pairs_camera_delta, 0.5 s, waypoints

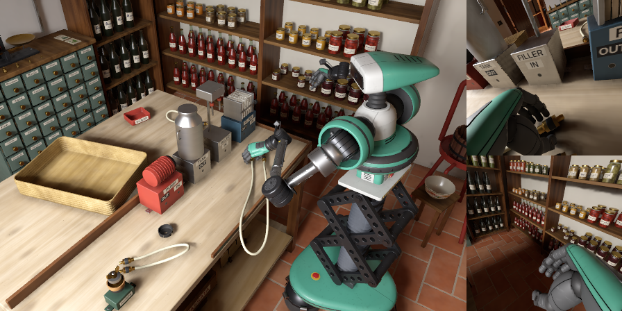R 410 -369 2040, -52 57 63, 7 -71 70, 31, tips 15 24 124, 21 70 126, 4 70 125, -12 70 122, -27 73 109. L 94 11 1895, -12 59 80, 99 11 8, 31, tips 15 -24 124, 21 -70 125, 4 -70 125, -12 -71 122, -28 -73 109. Base. Camera 1192, 0 -79 -61

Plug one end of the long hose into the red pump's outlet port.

R: position x=+0 y=+0 z=+0 grip=+1 thumb thumb_x=+0 thumb_y=-1 thumb_z=+0 index index_x=+0 index_y=+0 index_z=+0 middle middle_x=+0 middle_y=+0 middle_z=+0 little little_x=+0 little_y=+1 little_z=+0 | L: position x=+0 y=+4 z=+3 grip=-14 thumb thumb_x=+0 thumb_y=-7 thumb_z=+0 index index_x=+0 index_y=+8 index_z=+0 middle middle_x=+0 middle_y=+8 middle_z=+0 ring ring_x=+0 ring_y=+8 ring_z=+0 little little_x=+0 little_y=+9 little_z=+0 | base forward=+0 left=+0 turn_left=+0.0
